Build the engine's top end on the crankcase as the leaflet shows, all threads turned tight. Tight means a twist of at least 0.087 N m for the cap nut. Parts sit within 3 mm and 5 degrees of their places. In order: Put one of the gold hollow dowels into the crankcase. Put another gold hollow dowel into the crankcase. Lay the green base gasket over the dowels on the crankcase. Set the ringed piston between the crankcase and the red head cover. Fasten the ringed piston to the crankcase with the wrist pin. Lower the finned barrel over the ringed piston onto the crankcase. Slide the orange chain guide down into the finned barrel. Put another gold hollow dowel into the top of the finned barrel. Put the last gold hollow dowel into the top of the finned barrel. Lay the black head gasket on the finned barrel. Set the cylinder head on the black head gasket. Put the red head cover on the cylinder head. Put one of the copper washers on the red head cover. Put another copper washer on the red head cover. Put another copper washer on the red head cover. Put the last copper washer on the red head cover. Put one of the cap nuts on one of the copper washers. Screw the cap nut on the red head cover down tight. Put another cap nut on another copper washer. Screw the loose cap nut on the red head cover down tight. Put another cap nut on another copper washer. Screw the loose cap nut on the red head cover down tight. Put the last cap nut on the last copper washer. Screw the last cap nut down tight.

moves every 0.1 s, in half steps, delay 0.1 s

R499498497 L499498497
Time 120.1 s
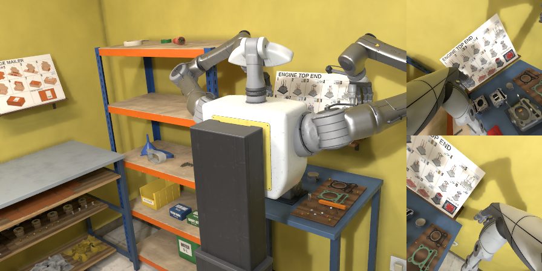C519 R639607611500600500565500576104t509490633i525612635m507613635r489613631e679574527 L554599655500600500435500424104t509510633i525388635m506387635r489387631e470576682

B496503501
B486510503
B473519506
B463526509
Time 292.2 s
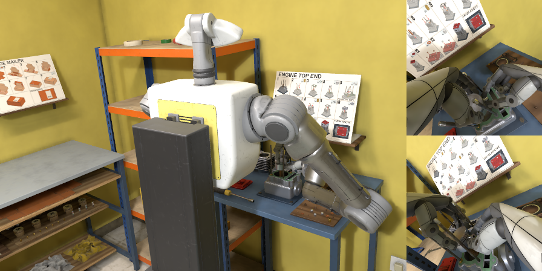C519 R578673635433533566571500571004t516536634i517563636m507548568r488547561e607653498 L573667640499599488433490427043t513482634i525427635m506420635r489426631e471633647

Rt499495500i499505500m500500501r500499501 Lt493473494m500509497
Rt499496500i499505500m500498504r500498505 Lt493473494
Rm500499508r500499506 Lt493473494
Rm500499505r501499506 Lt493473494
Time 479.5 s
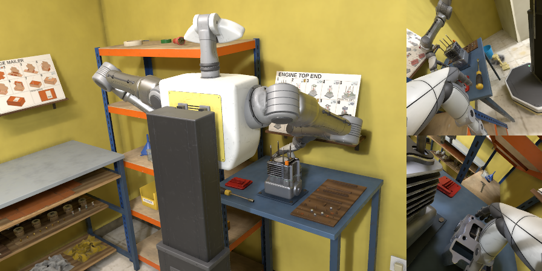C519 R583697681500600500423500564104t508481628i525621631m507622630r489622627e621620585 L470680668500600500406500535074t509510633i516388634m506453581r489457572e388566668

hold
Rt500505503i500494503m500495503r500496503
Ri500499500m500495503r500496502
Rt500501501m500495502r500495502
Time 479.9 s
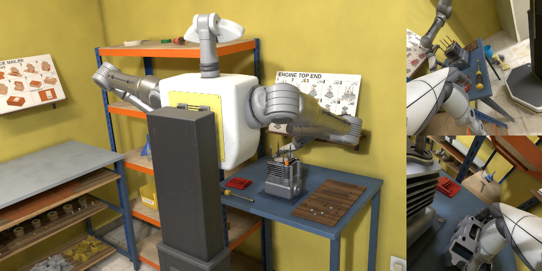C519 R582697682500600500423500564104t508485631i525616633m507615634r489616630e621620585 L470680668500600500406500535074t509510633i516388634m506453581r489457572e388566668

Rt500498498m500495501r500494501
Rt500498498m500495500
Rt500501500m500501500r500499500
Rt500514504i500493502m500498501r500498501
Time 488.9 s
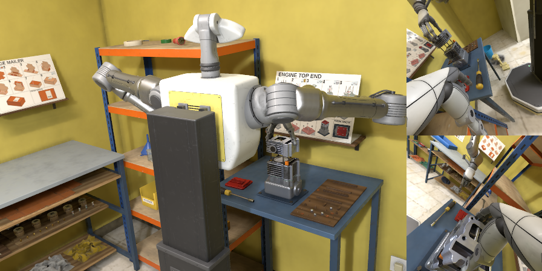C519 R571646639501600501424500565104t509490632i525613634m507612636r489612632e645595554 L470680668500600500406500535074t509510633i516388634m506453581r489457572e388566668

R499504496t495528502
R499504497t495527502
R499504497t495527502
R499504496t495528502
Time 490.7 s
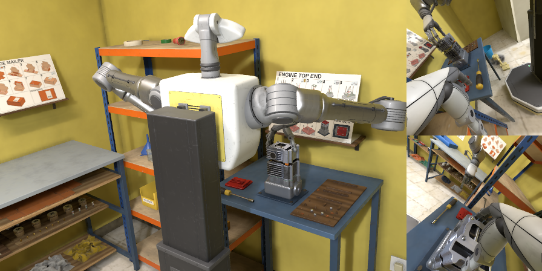C519 R571653639501600501424500565104t509490632i525613634m507612636r489612632e644599554 L470680668500600500406500535074t509510633i516388634m506453581r489457572e388566668

R499498497t494527502i498480504
R499498497t494527502
Rt494527502
R501498498t494527502i499480504
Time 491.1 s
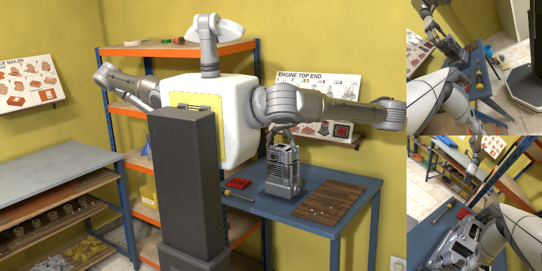C519 R570654639501600501424500565104t509490632i525613634m507612636r489612632e644599554 L470680668500600500406500535074t509510633i516388634m506453581r489457572e388566668

R501500498t494527502
R501502498t494527502
R501504498t494527502
R501494498t494527502
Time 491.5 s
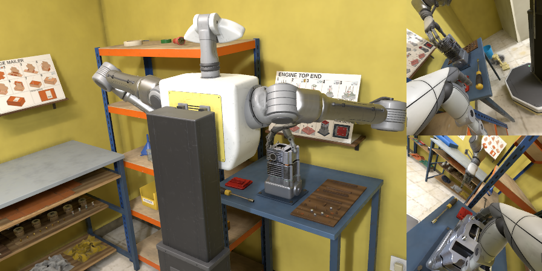C519 R571654639501600501424500565104t509490632i525613634m507612636r489612632e644599553 L470680668500600500406500535074t509510633i516388634m506453581r489457572e388566668

Rt494527502
Rt494527502
Rt494527502
R499494497t494527502
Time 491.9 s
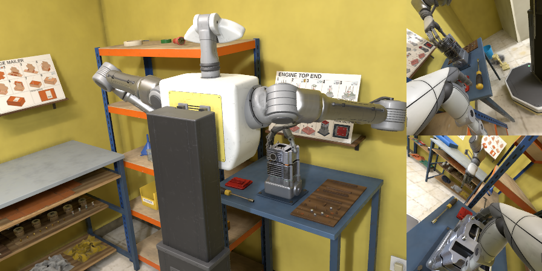C519 R571654639501600501424500565104t509490632i525613634m507612636r489612632e644599554 L470680668500600500406500535074t509510633i516388634m506453581r489457572e388567668

Rt495527502
R499494496t495527502
R499492496t495527502
Rt495527502r501492501
R501492496t495527502
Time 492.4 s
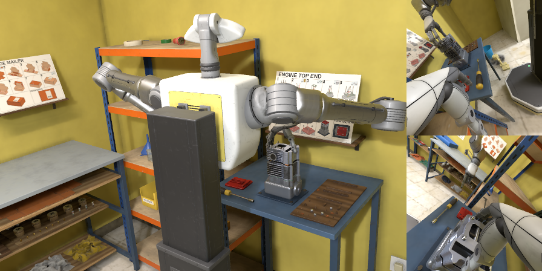C519 R571654639501600501424500565104t509490632i525613634m507612636r489612632e644599553 L470680668500600500406500535074t509510633i516388634m506453581r489457572e388566668

R501494496t495527502
R499496496t495527502
R499498496t495527502r500492502
Rt495527502
R501500496t495527502
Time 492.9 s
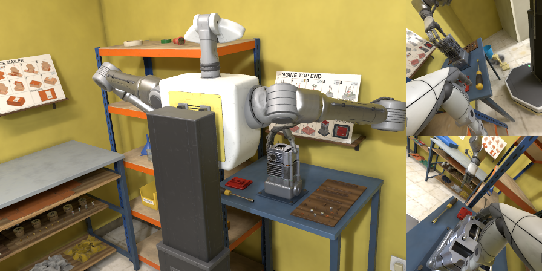C519 R571654639501600501424500565104t509490632i525613634m507612636r490612632e644599553 L470680668500600500406500535074t509510633i516388634m506453581r489457572e388566668

R501502496t495527502
R501502498t495527502
R501498496t501537503i499479504m500486499r499498500
Rt501538503
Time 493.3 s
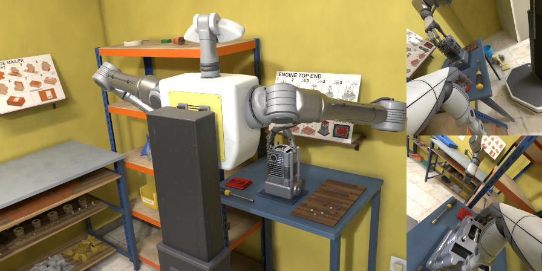C519 R570654638501600501424500565101t509492633i525609635m506609636r489610633e644599553 L470680668500600500406500535074t509510633i516388634m506453581r489457572e388567668

Rt501538503i499480503
Rt501539503
Rt501538503
Rt501538502
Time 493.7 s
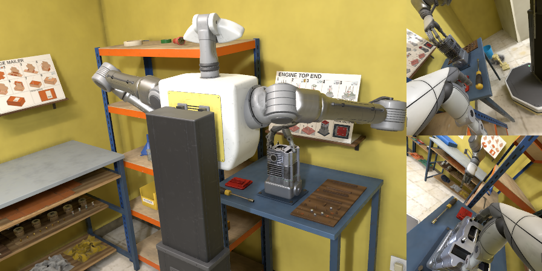C519 R570653638502600501425501566100t509492634i524608636m507609635r488611632e644599554 L470680668500600500406500535074t509510633i516388634m506453581r489457572e388567668

Rt501538502
Rt501538502
R501494498500500500500t501538502
Rt501538502
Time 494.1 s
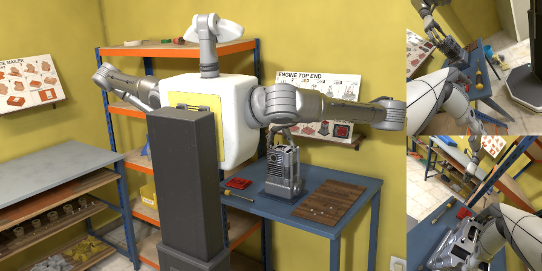C519 R570653638502600501425501566100t509493634i525608636m507609634r488612632e644599554 L470680668500600500406500535074t509510633i516388634m506453581r489457572e388567668

Rt501538502
Rt501538502
Rt501538502
Rt500524498i499483501m500491500r500498500
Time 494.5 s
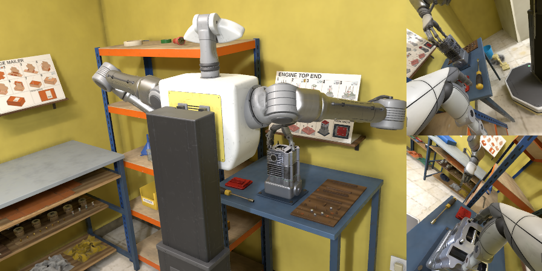C519 R569649639503600501425501566067t513517637i524598638m507601635r488609632e644597555 L470680668500600500406500535074t509510633i516388634m506453581r489457572e388567668

Rt501524492i500471495m500478498
Rt502525489i500472493m500476497r500499500
R506530496t500518492i500481496m500482498
Rt495489502i500506501m500507501r500504498
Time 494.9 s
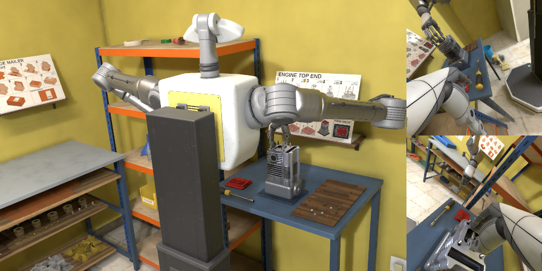C519 R570650639500600502425499566012t518546629i524572633m507577633r488607632e644598554 L470680668500600500406500535074t509510633i516388634m506453581r489457572e388567668

Rt491456507i501530504m500531501r500510496
Rt490441502i501546499m500539499r500512495
Rt492450497i500533497m500531498r500509496
Ri500527493m500519497
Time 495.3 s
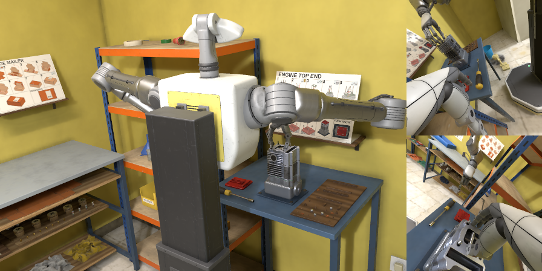C519 R570650639501600502425499566085t511504634i525604635m507607633r488618628e644598554 L470680668500600500406500535074t509510633i516388634m506453581r489457572e388567668

Rt497479495i500511497
Rt499492498i500505499
R501500492t500498499
R501490492501498503500
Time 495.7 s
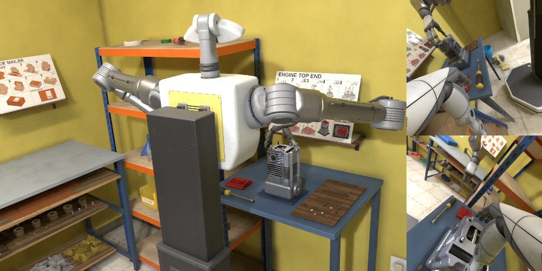C519 R571653639502600500425501566104t508482629i525621631m507620631r488620627e644599554 L471680669500600500406500535074t509510633i516388634m506453581r489457572e388566668

R499482496501496503500
R501470498
R501462498
R501466498
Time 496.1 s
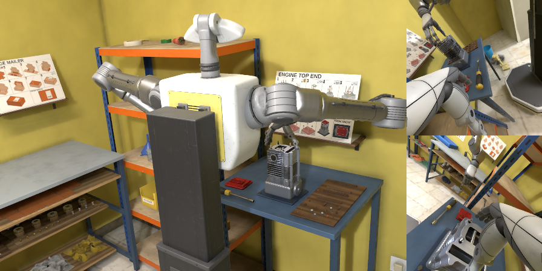C519 R571648639501600501424500565104t508483629i525620631m507620631r488620627e645595554 L470680668500600500406500535074t509510633i516388634m506453581r489457572e388566668

R499474496
R499486496
R501492496
hold
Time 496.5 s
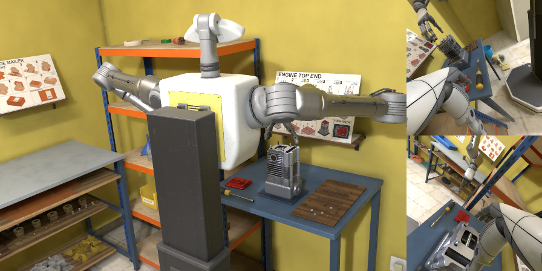C519 R571644638501600501424500565104t508483629i525620631m507620631r488620627e645592554 L470680668500600500406500535074t509510633i516388634m506453581r489457572e388566668

R501498498
hold
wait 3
Rt500502502i501497502m500498501r500487503
Rt500505503i501495503m500496502r499452496
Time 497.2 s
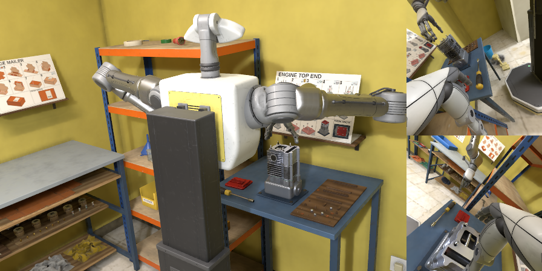C519 R571643639501600501424500565104t508483629i525620631m507620631r488618627e645592554 L470680668500600500406500535074t509510633i516388634m506453581r489457572e388566668

Rt501508504i501492504m500494504r500427467
Rt501506503i500495502m500494503r501440446
Ri500497501m500496502
hold
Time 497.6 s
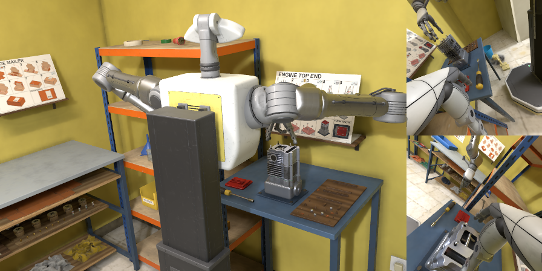C519 R571643639501600501424500565104t509490633i525612635m507613635r489543580e645592554 L470680668500600500406500535074t509510633i516388634m506453581r489457572e388566668

Rr501499493
Rr500500495
B494501500
B480502500
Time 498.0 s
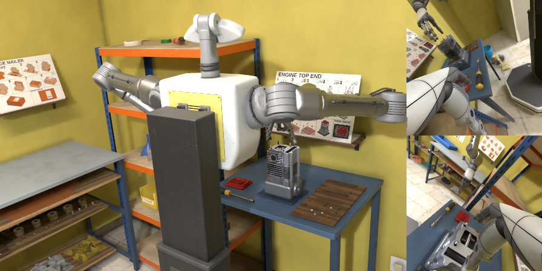C519 R571644638501600501424500565104t509490633i525612635m507613635r489543572e644592553 L470680668500600500406499535074t509510633i516388634m506453581r489457572e387566667

B465504500
B455506501
B452506501
B457505501
